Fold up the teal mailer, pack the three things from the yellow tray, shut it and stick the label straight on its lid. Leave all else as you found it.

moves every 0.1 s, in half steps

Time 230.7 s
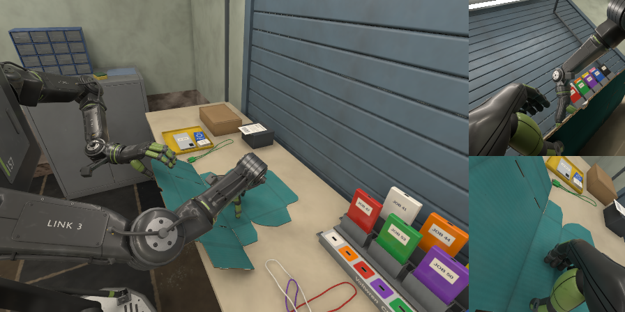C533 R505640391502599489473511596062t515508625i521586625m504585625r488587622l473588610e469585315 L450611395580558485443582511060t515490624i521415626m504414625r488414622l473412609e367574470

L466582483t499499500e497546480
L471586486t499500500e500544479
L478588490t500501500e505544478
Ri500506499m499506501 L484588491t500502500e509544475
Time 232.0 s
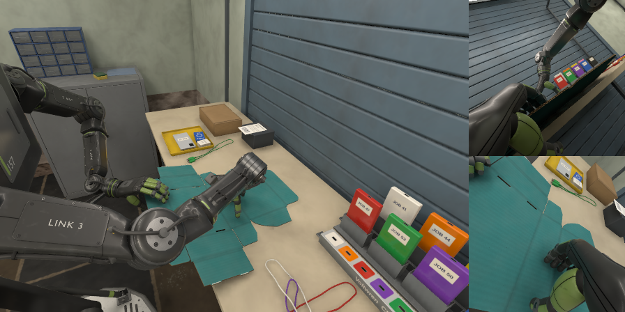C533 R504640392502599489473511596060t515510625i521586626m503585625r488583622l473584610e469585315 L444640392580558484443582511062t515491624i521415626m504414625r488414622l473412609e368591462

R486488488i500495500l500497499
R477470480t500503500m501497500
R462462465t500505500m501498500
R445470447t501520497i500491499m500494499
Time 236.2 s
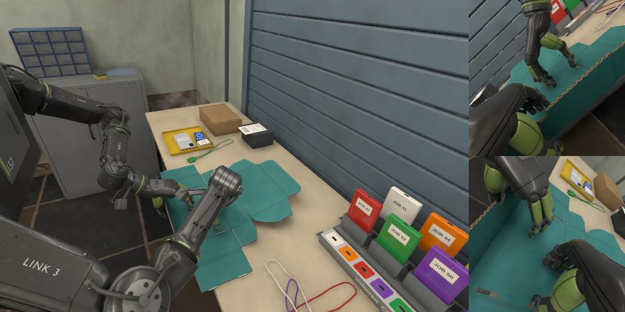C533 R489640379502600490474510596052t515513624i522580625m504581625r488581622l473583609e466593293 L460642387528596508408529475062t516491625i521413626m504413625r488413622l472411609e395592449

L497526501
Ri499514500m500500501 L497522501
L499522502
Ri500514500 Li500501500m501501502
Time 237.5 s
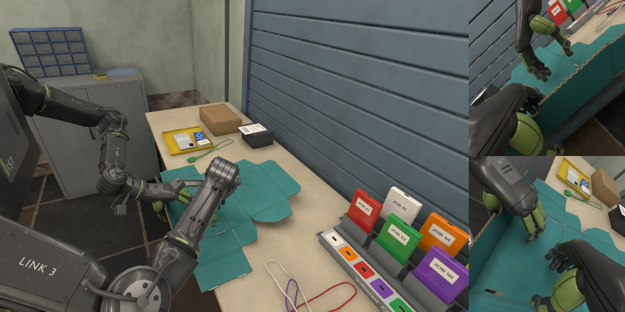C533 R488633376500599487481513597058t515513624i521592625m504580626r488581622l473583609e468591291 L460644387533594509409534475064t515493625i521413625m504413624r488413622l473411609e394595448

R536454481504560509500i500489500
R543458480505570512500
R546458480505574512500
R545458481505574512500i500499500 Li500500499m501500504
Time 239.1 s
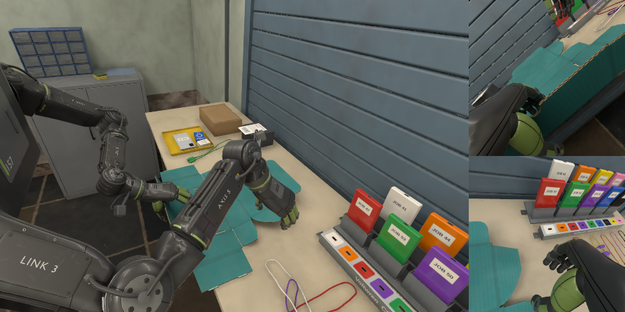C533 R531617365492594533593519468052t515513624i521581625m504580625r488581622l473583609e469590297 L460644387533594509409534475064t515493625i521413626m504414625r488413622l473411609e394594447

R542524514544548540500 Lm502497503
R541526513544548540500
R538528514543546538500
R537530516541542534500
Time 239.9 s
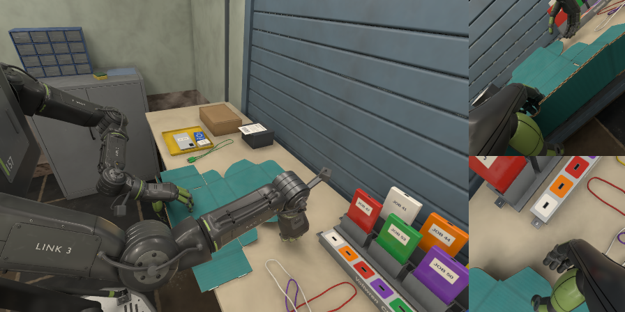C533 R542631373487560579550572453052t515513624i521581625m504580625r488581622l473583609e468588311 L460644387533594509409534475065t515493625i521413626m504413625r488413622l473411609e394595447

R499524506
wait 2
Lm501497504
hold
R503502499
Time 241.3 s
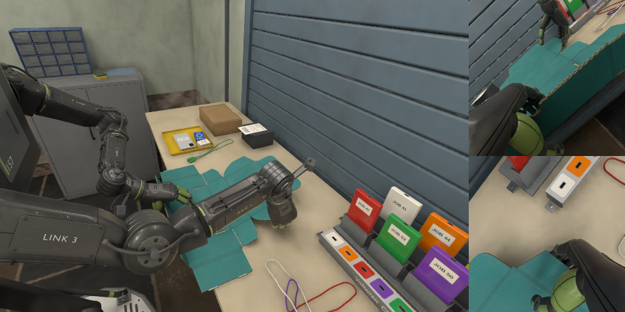C533 R537630385488560579551572453053t515513624i521581625m504580625r488581622l473583609e466589317 L460644387533594509409534475065t515493625i521413626m504412625r488413622l473411609e394595447

R471444507522492485500e480548450
R464442494533488482500
R461444488543482480500i500499500
R458448486545478477500l500500501 Lm501500504
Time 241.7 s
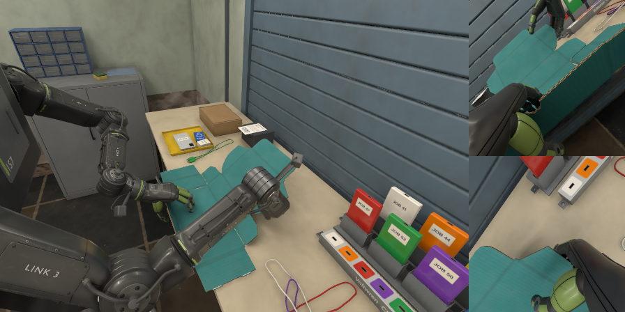C533 R529617384487539591566572478053t515513624i521581625m504580625r488581622l473584608e460600305 L460644387533594509409534475067t515493625i521412626m504409625r488413622l473411609e394595447

R455454486543476476500 Li501501500m501501504
R451460484541474475500l500498501 Lm501502503
R449466481538474473500l500496501 Lm501504503
R445470479535474469500 Li500502499m502506502
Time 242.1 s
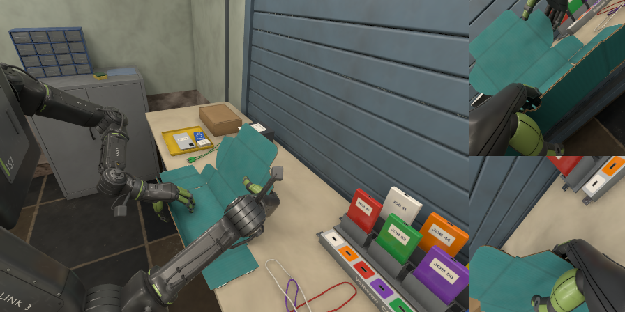C533 R518608379474516595581558512052t515513624i521580625m504580625r488582622l472585609e450610294 L460644387533594509409534475067t515493625i521413626m503408626r488413622l473411609e394595447

R439474478533472466500r500498500l500496501 Lm502507502
R432478474529474461500l500496500 Lm502508502
R427484471523478458500 Lm502509501
R422494468523482455500l500497500 Lm502509501
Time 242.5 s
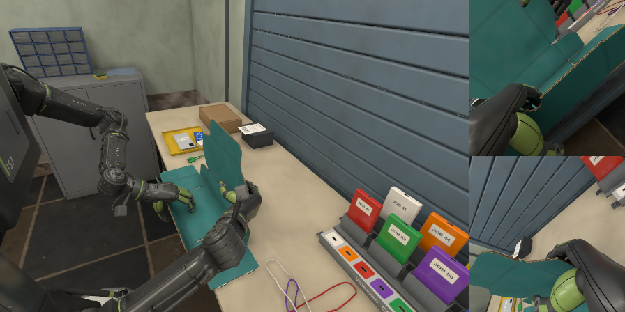C533 R502603373461508592590526536052t515513624i521580625m504580625r488581622l472583609e438617285 L461644387533594509409534475067t515493625i521414625m504408626r488413622l473411609e394595447

R420504467521484454500 Li500500501m502510501
R420514467517488452500 Lm502511501
R420524467518492451500 Li499500501m502512501
R423536469519496449500 Lm502513500
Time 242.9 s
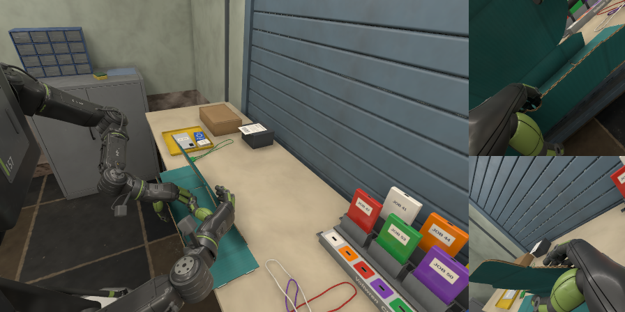C533 R485608365458511590589487544052t515513624i521580625m504580625r488580622l472582609e420622280 L461644387533594509409534475067t515493625i521414625m504408626r488413622l473411609e394594448

R433542472519500453500l501498500e415516501 Li499499501m502514500
R450538479514500462500e441508495
R467528486510500474500e462504499 Lm502515499
R485514494505500487500 Lm502516499
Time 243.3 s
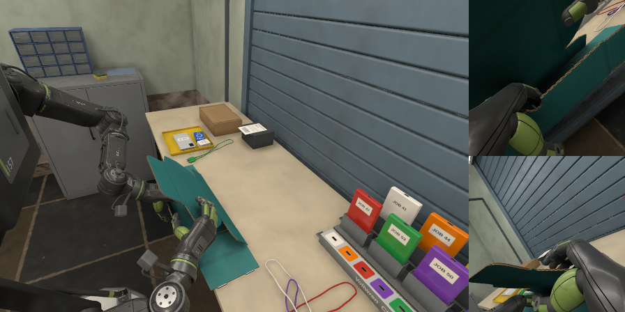C533 R475615361461513591583461541052t515513624i521580625m504580625r488580622l473581609e406625280 L461644387533594509409534475067t515493625i521413626m504409626r488413622l473411609e394595448

Rl501500501 Li500501499m502517499
Lm502517499
Lm502518499
hold
Rl499501500 Lm501518499
R502502501l499501499
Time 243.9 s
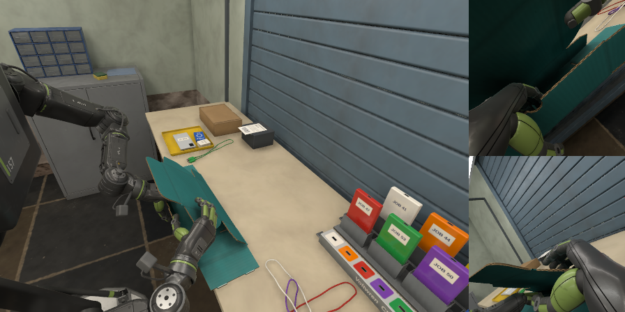C533 R475615361461513591582461541052t515513624i521580625m504580625r488580622l473582610e405625280 L461644387533594509409534475066t515493625i521414625m504410625r488413622l473411609e394594448

R503504504l499502499 Lm501519499
R503502504l499500499
Li500499501m501520499
hold
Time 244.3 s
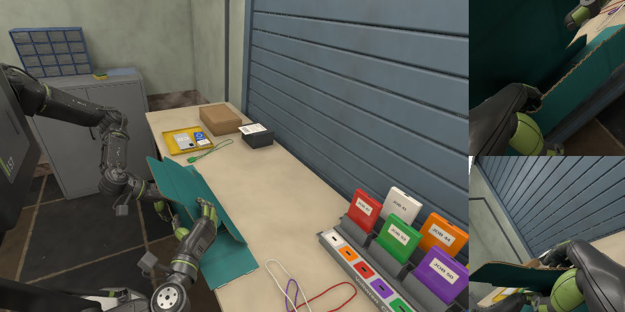C533 R475615361461513591582461541052t515513624i521580625m504580625r488580622l472583609e405625281 L461644387533594509409534475066t515493625i521413626m504411625r488413622l473411609e394594448

Lm501521498
R508494502499500506500
R524482506493498517500l500500501
R545468509487496532500 Lm501522498
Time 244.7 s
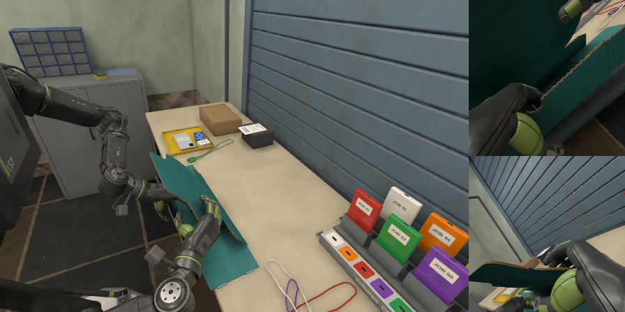C533 R478613362459513590585470543052t515513624i521580625m504580625r488580622l472583609e408624280 L461644387533594509409534475066t515493625i521413626m504411625r488413622l473411609e394594448

R573460513481498547500r500501500 Li500500499
R591458517478502556500 Lm501523498
R601466515477508558500
R601478508477512554500 Lm501523498
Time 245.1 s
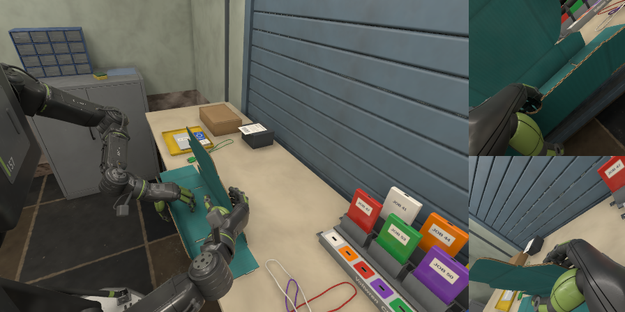C533 R498605365457510590590512542052t515513624i521580625m504580625r488581622l472583610e431617275 L462644387533594509409534475065t515493625i521413625m504412625r488413622l473411609e394594448

R597490499476516546500l501499500 Lm501523498
R585500488471514527500
R554506477464504494500
R525510468458494465500l499500500 Lm501523498
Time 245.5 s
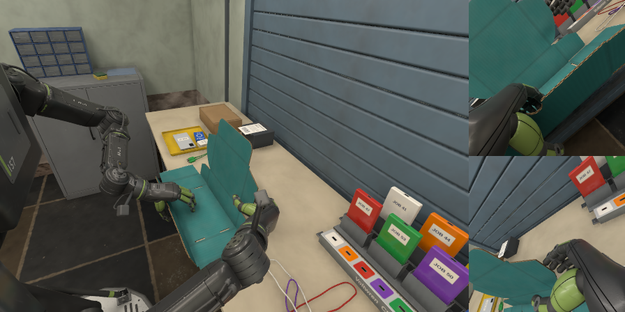C533 R514606362461527588590529531052t515513624i521580625m504580625r488581622l473582610e447608273 L462644387533594509409534475065t515493625i521413625m504413625r488413622l473411609e394594448

R506512464456486448500
R499512465452482441500
R499512465452480441500
R498514467452480441500
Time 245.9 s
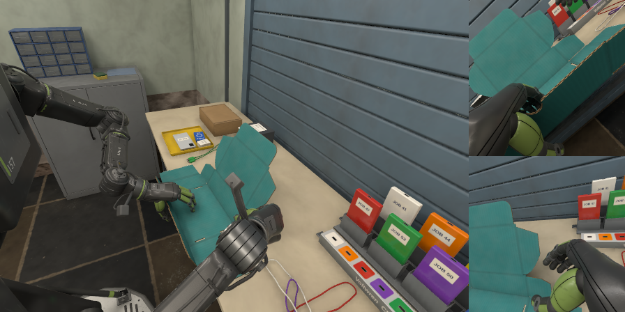C533 R515611353472570566592501538052t515513624i521580625m504580625r488581622l472583610e451601265 L462644387533594509409534475065t515493625i521413625m504412625r488413622l473411609e394594448

R494516469454478442500
R486514481458470447500
R470510504464456462500
R459504528467444473500
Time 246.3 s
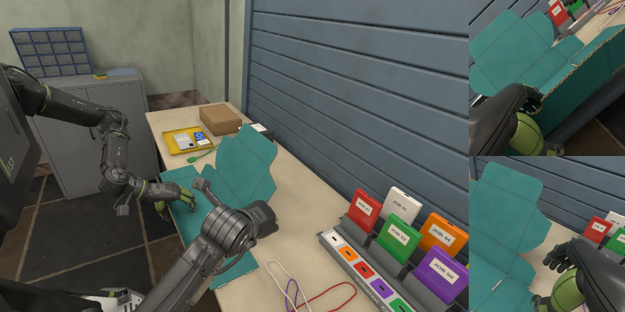C533 R511615350487593535575486564052t515513624i521580625m504580625r488581622l472583610e453596260 L462644387533594509409534475065t515493625i521413625m504412625r488413622l473411609e394594448

R449502542470436481500 Lm501524499
R442502550468430487500
R441502552470428488500
R443502553470430488500
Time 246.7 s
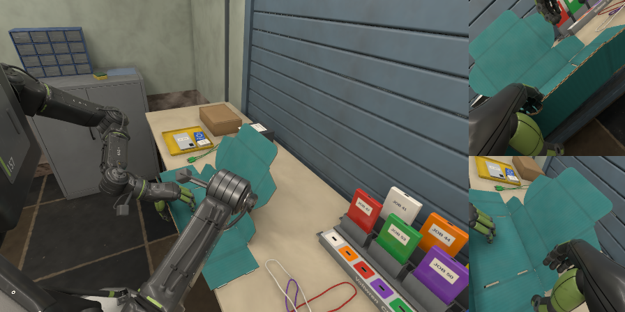C533 R499616359488599506531499595052t515513624i521580625m504580625r488581622l472583610e462591270 L462644387533594509410534475065t515493625i521413625m504413626r488413622l473411609e394594448

R444508551472434489500 Lm501523497
R448518551476438489500
R459538553485448489500
R470556554491458491500
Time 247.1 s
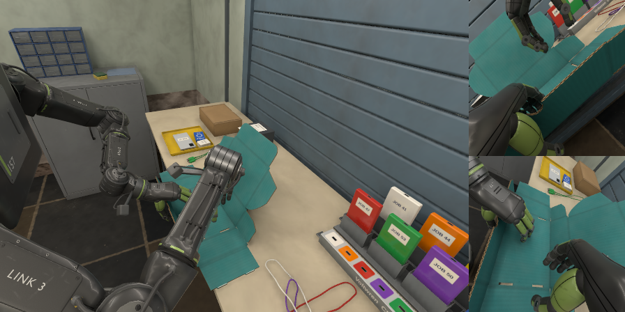C533 R490623370498599486489513599052t515513624i521580625m504580625r488581622l472583610e468590286 L462644387533594509410535475065t515493625i521413625m504414626r488413622l473411609e394594448

R475568548497466494500 Lm501522497
R480568539498474495500
R487562523499486497500
R493550508501496498500
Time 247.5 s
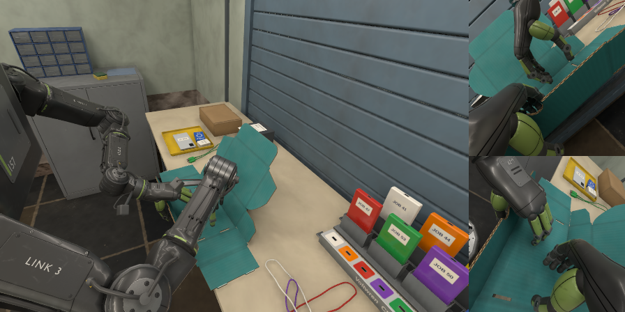C533 R487637378503599484474516595052t515513624i521580625m504580625r488581622l472583610e466594295 L462644387533594509409535475065t515493625i521413625m504414626r488413622l473411609e395594448

R496538500
R498526499 Lm501521497
R498518499
R500520496
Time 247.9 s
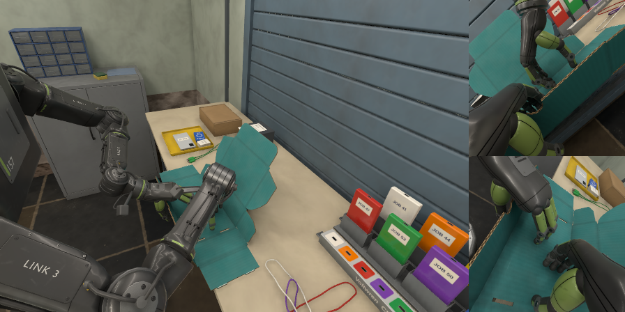C533 R486640378504599487474514596050t515513624i521577625m505579625r488581622l472583610e464596295 L462644387533594509409534475065t515493625i521413625m504412625r488413622l473411609e394594448

R501520494i500504501m499502501
hold
Ri499506501m499503501
Rm499504501
R501520494i499507501 L488524498m500523497
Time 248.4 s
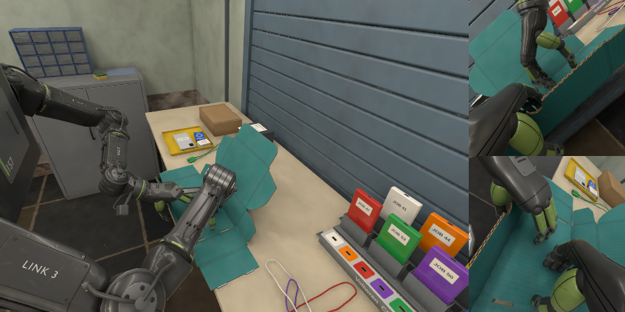C533 R486640378503599488474513596050t515513624i521577625m504578625r488581622l472583610e464596295 L461644387533594509409534475065t515493625i521413625m504412625r488413622l473411609e394594448

R501522494i500508501 L487512499m500523496
R501524494m500505501 L488492500
Ri500509502m500505502 L491468504e508478514
Ri499510502m500506502 L496444511496502507500t500499500i500503501m500500501r500503500l500504500e508464523
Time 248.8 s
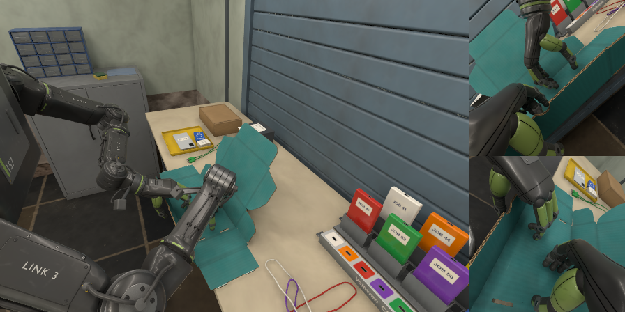C533 R486640378503599488474512596050t515513624i521577625m504579625r488581622l472583610e464596294 L459639387529595508408530476054t515493625i521413625m504434622r488413622l473411609e395592449

Ri499511502 L494424519494508506500t500496500i500504500m500486503l500501500e497452537
L488418530493512508500t500497500m500485503e482442552
Ri499512500m500506501 L482414540491516509500i500502500r500501500l500501500e466430561
Ri499513500 L484422553489518508500t500498500m500501500r500507500l500508500
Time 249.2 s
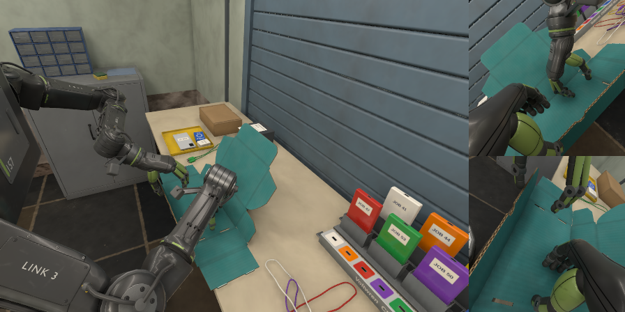C533 R486640378503599488473512596051t515513624i521577626m504580625r488581622l472583610e464596294 L456622394524597500404523484058t515490625i521417625m504418625r488416622l473414610e391580460

Ri499514500 L494440572488518509500t500489499i500506500m500504499r500505500l500506500
Ri499514500 L501458588485520510500t501477497i500512499m500507499r500501500l500501500
L506470597483520509500t499500500i500501500m500499500
Ri499515499 L509476603482520508500t499508501
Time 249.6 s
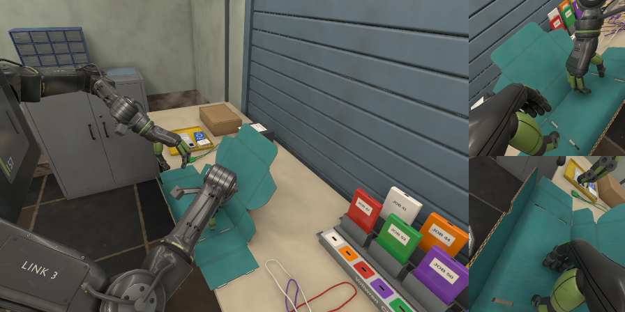C533 R486640378503599488473512596051t515513624i521577625m504580625r488581622l472583610e464596294 L456613413515598487401515497042t515479624i521423625m504422625r488419622l473417610e372564473

Rm499505501 L512480603483518506500
Ri498516500 L514486599481514505500t500504500e450454511
L520504596478506506500e474468506
Ri499516500 L525522594478496506500e487494502
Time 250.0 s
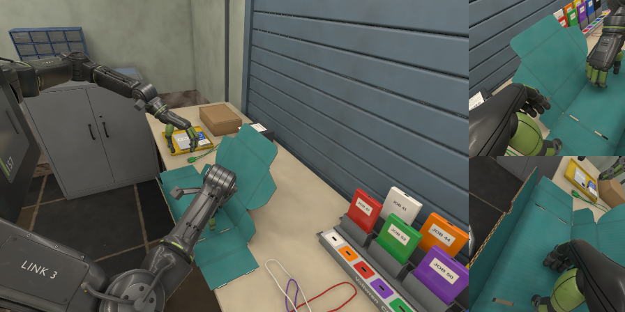C533 R486640378503599488473512596051t515513624i521578625m504580625r488581622l472583610e464596294 L459612434509595471401510502051t515486624i521420625m504420625r488419622l473417610e361554476

Rm500506502 L528538589478490506500e508516498
Ri499517500 L533552580478486506500e521524496
L541564557485490503500
L542568535492494502500
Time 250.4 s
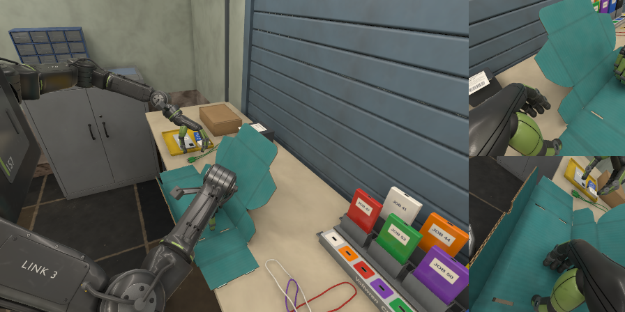C533 R486640378503599488473512596052t515513624i521579625m504580625r488581622l472583610e464596294 L467624448509591459400507494051t515486624i521420625m504420625r488419622l473417610e365559475

Ri499518500 L537558516
L527542506
L513520501
Ri499518500m500505502 L503506499
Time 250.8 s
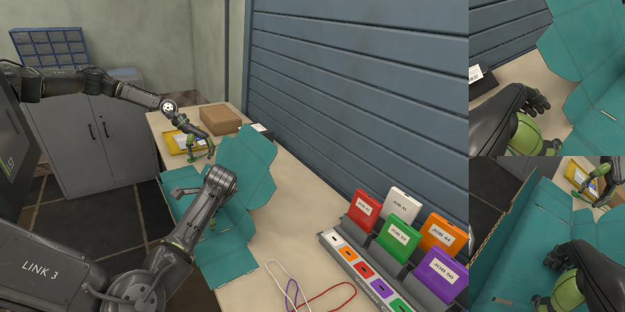C533 R486640378503599488473512596052t515513624i521580625m504581625r488581622l472583610e464596294 L472631450509590458400506493051t515486624i521420625m504420625r488419622l473417610e372566472

hold
Ri499518500m500505502
hold
Le495516497
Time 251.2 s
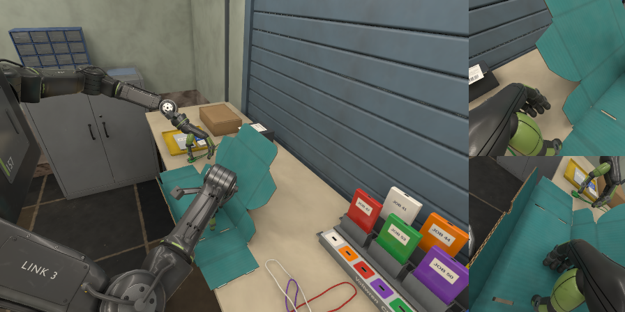C533 R486640378503599488473512596052t515513624i521580626m504581626r488581622l472583610e464596294 L472631450509591458400506493051t515486624i521420625m504420625r488419622l473417610e372565472

Le490532494
Ri499519499 Le487540490
Rm499504502 Le488542489
Le493540487
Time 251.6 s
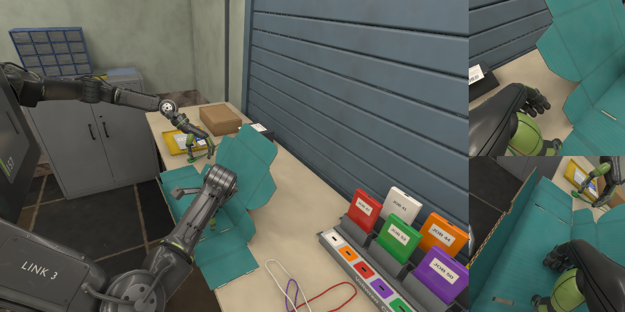C533 R486640378503599488473512596052t515513624i521580626m504581626r488581622l472583610e464596294 L471631450509590458400506493051t515486624i521420625m504420625r488419622l473417610e369573470

L503500499e493542484
Le494542483
Rm499505501 Le496544479
L501500498e497546476
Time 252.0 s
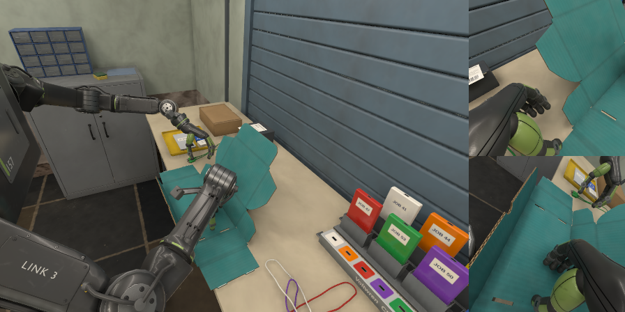C533 R486640378503599488473512596053t515513624i521581626m504580626r488581622l472583610e464596294 L472631450509590458400506492051t515486624i521420625m504420625r488419622l473417610e368583467

Le498546474
Le502546471
Le506548469
Ri499517499 Le509548464
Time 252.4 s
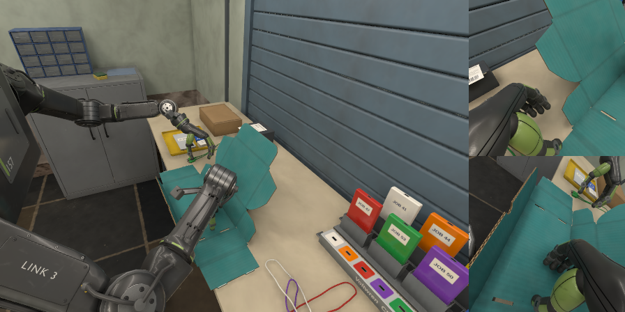C533 R486640378503599489473512596053t515513624i521581626m504581626r488581622l472583610e464596294 L471631450509590458401506492051t515486624i521420625m504420625r488419622l473417610e368593460

Le512546461
Rm499504500 Le516544459
Ri500516498 L503502499e520542456
Le525540452
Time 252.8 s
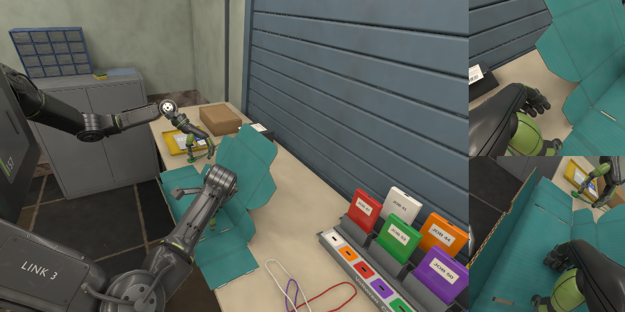C533 R486640378503599488473512596053t515513624i521581625m504582625r488581622l472583610e464596294 L472631450509590458401507492051t515486624i521420625m504420625r488419622l473417610e371603451

Rm500503501 Le528538449
Le531534449
Ri499515500 L500500500e524522461
Le512508482
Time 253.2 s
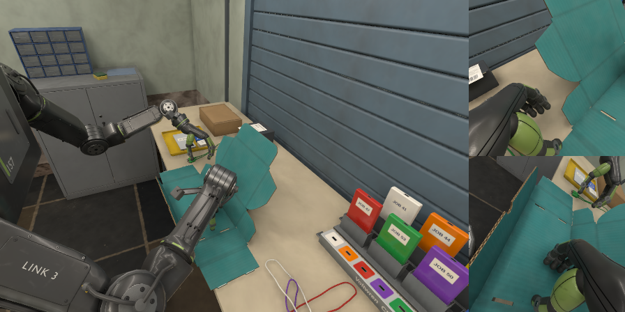C533 R486640378503599488473512596053t515513624i521581625m504581625r488581622l472583610e464596294 L471631450509590458401506492051t515486624i521420625m504420625r488419622l473417610e377610441

Rm500503502
hold
Ri499515501m500502502
Ri499514501
L502506492
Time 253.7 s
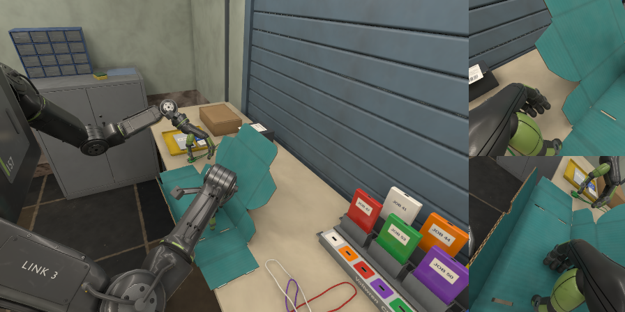C533 R486640378503599489473512596053t515513624i521581626m504581626r488581622l472583610e464596294 L471631450509590458401506492051t515486624i521420625m504420625r488419622l473417610e377610440

Ri499514500 L505516482501498498500
R498526495 L506524469501494498500
Ri499513499 L503526458502492497500
L490512456
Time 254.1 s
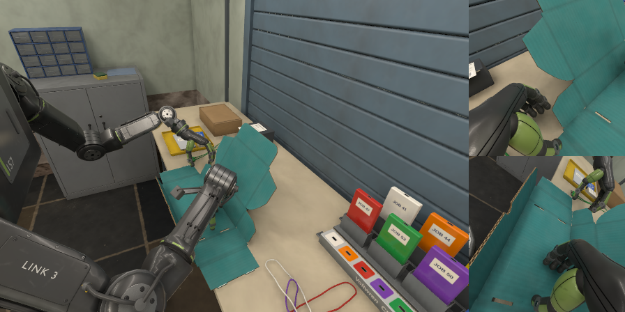C533 R486640378503599489473512596053t515513624i521581626m504581626r488581622l472583610e464596294 L472636443512591459401508488051t515486624i521420625m504420625r488419622l473417610e375614436

Rm500502500 L478494462
L470482467
Ri499512499 L467478468
L472478464
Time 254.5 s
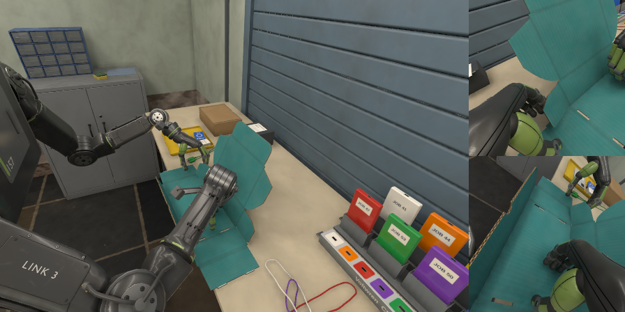C533 R486640378503599488473512596053t515513624i521581625m504581625r488581622l472583610e464596294 L466633436513591460401509488052t515486624i520419625m504420625r488419622l473417610e368617433

Ri499512500 L479478459i501501500
L490482453
L498486451
Ri499511500 L508492449
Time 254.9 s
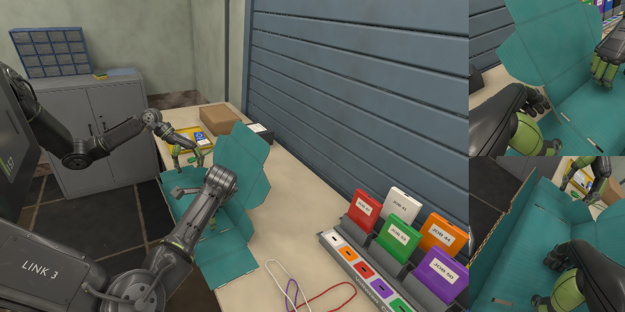C533 R486640378503599488473512596053t515513624i521581625m504581625r488581622l472583610e464596294 L463629427513591460401509487052t515486624i521419625m504420625r488419622l473417610e365619430

L518496451
L526500457
L532502463498500499500
L525492480
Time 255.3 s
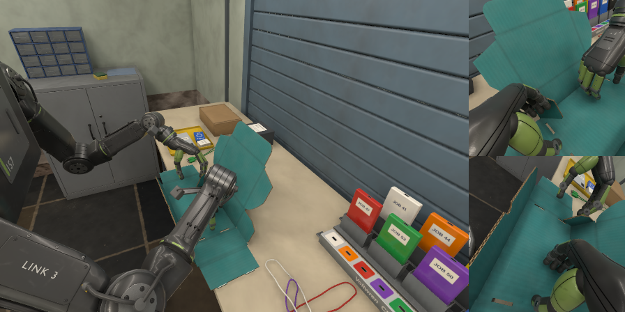C533 R486640378503599488473512596053t515513624i521581625m504581625r488581622l472583610e464596294 L468629416513590459401509488051t515486624i521420625m504420625r488419622l473417610e370620425

Ri499510501 L511474497
L493454512506504494500e508494511
L475442525511508488500t500496500i500504500m500503500r500504500l500502500
Ri499510500 L452438533522514478500t500488500i500512500m500511500r500512500l500510500
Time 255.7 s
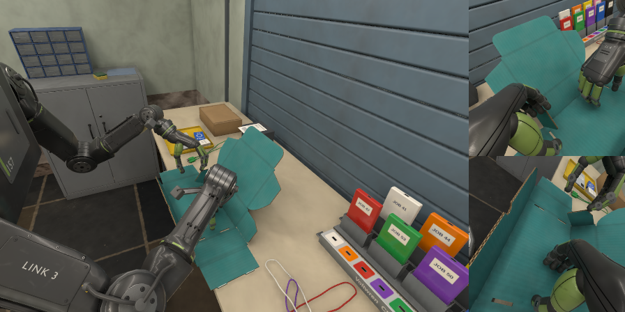C533 R486640378503599489473512596053t515513624i521581626m504581626r488581622l472583610e464596294 L467620418516591463401514491050t515486624i521421625m504421625r488420622l473418610e371619428

L434442536530520466500t500488500i500512500m500511500r500512500l500510500
L421466527531518465500t500496500i500501500m500504500r500506500
Ri499509500 L410496514528512470500t501487497i499507498m500503499r500504500l500506500e372504488
L405520502523504476500t500497500i500503500m500504500e359502458
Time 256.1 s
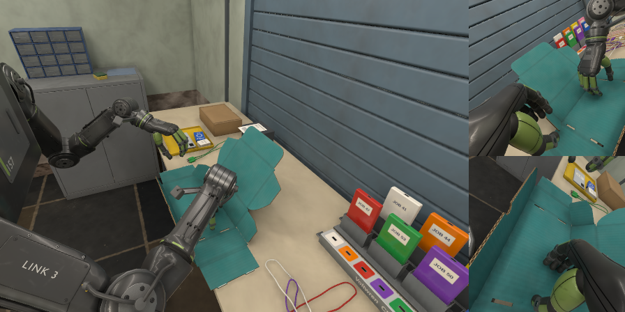C533 R486640378503599489473512596053t515513624i521581625m504580625r488581622l472583610e464596294 L451613425535591481408537508028t515474624i521431625m504430625r488431622l472429610e349618431

Rm500502500 L403534494519498478500t501500500i500501500m500500501e347490438
L413550493515496481500t501486496i500507498m500504499e356478429
L427562491512496486500t500498500i500501500m500501500e379470430
L460562485507496495500t501488497i500507499m500504499e429480442
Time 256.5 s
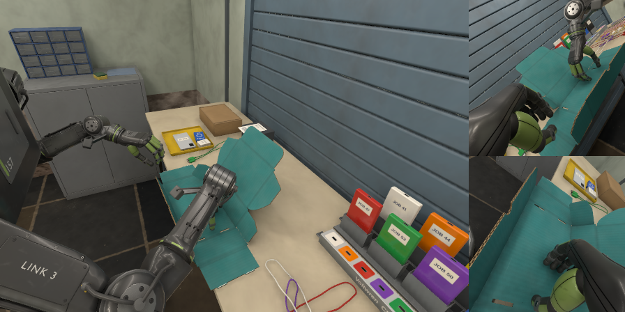C533 R486640378503599489474512596053t515513624i520581625m504581625r488581622l472583610e464596294 L432623424549587493414550511013t516464622i521438624m504434624r488433622l472432610e318614416

L494554474503496499500t499509503i500496502m500500501e476496452
Ri500509501m501500501 L507534479t499508502e499504470
Ri501509501 L505514491i500496501
hold
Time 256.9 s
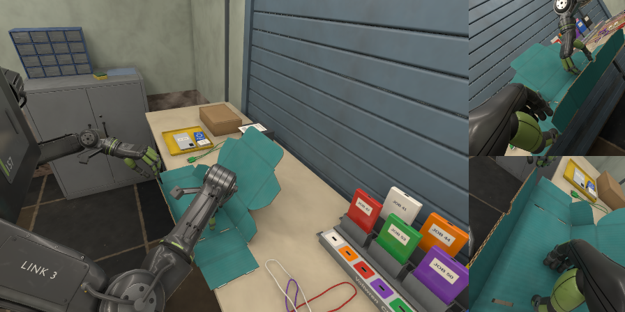C533 R486640378503599489474512596053t515513624i521581626m504581626r488581622l472583610e464596294 L431630420550587495414550510022t515471624i521434626m504434625r488433622l472432610e315614409

hold
Ri500509500
Ri500509500m499500500
L504500500
L504502500
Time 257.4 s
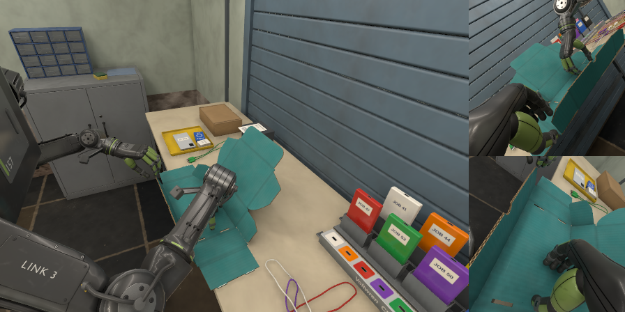C533 R486640378503599489474512596053t515513624i521580626m504581625r488581622l472583610e464596294 L431630420550587495414550510023t515472624i521434626m504434625r488433622l472432610e316614410

L503502502
hold
hold
L519506483
L536508468500502500500
